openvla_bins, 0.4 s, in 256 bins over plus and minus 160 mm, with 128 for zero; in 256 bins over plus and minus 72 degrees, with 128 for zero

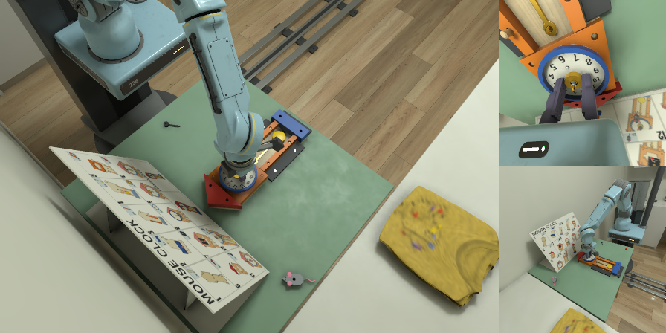R -22 22 895, -1 46 89, 61 71 -36, 25. Base. Camera 1610, 1 -46 -89

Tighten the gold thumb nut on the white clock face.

120 129 127 128 167 204 0 128 128 128
